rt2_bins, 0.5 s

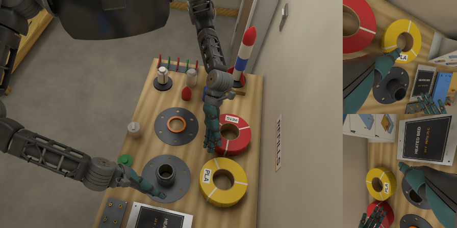R 444 59 200, -40 89 -19, 47 2 -88, 28, tips 55 104 75, 26 141 100, 5 153 102, -18 145 97. L 357 200 192, 57 -80 -19, -25 -39 89, 28, tips 55 -104 75, 26 -141 100, 5 -154 102, -18 -145 98. Base. Camera 756 13 1026, -53 12 -84, 21 98 0

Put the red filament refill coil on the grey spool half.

0 128 128 128 128 128 128 179 128 128 128 128 128 128 128 128 128 128 128 128 128 128 128 128 128 128 180 128 128 128 128 128 128 128 128 128 128 128 128 167 110 192
